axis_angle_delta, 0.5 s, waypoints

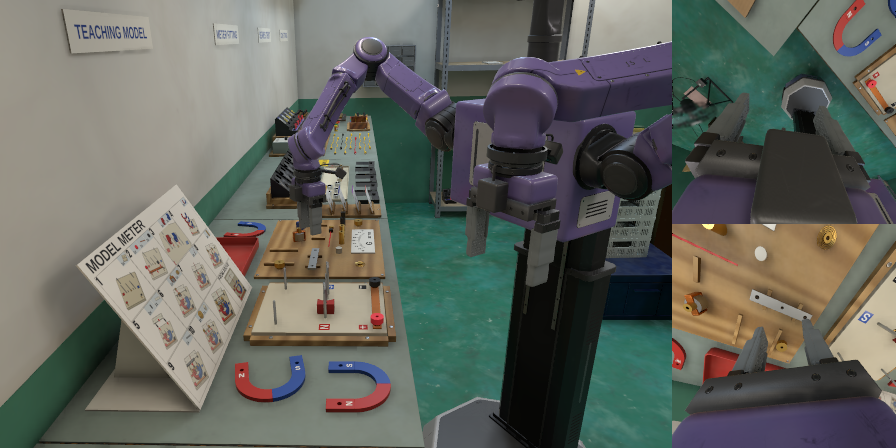R 432 -344 104, 0 1 -100, -4 100 1, 50. L 464 315 277, 0 0 -100, 0 -100 0, 94. Base. Camera 947 730 558, -45 -82 -35, -87 49 -2

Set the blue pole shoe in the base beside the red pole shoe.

right position: -6.4 -17.3 -2.8; rotation: -0.01 0.01 -1.00 37.5
left position: 0.0 0.0 0.0; rotation: 0.59 -0.81 0.00 0.1
base: 0.0 0.0 0.0
